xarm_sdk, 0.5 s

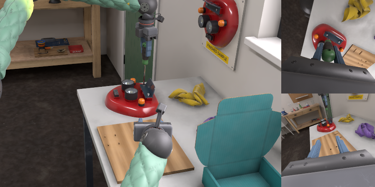R 669 209 963, -16 95 -27, 99 16 -1, 50. L 597 717 1000, 2 0 -100, 59 -81 1, 32. Camera 741 -808 1608, -9 88 -47, 99 12 4
right.set_servo_cartesian([668.7, 209.5, 963.3, -178.5, -74.6, 97.9])
right.set_gripper_position(387)
left.set_servo_cartesian([597.0, 717.0, 999.9, 179.4, -1.1, 36.2])
left.set_gripper_position(249)

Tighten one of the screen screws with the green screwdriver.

right.set_servo_cartesian([668.5, 209.2, 963.3, -178.5, -74.6, 97.9])
left.set_servo_cartesian([596.0, 716.9, 1000.2, 179.6, -1.4, 88.3])
left.set_gripper_position(1)
